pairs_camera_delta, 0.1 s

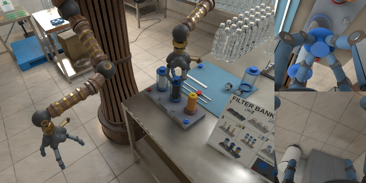R -427 330 1056, 8 72 69, 26 65 -71, 195, tips 0 -110 179, 109 0 179, 0 109 179, -109 0 179. L 234 -80 1081, 8 72 69, 34 63 -69, 37, tips 0 29 177, 29 0 178, -1 -28 178, -27 1 177. Base. Camera 924, -8 -72 -69

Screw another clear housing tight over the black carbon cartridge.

R: position x=+0 y=-1 z=-1 middle middle_x=+0 middle_y=+0 middle_z=+0 | L: position x=+0 y=-1 z=-1 rotation rx=+1.9 ry=+16.3 rz=+15.7 grip=-15 thumb thumb_x=+0 thumb_y=-7 thumb_z=-3 index index_x=-13 index_y=-1 index_z=-6 middle middle_x=+2 middle_y=+11 middle_z=-5 ring ring_x=+11 ring_y=-3 ring_z=-5 | base forward=+0 left=+0 turn_left=+0.0
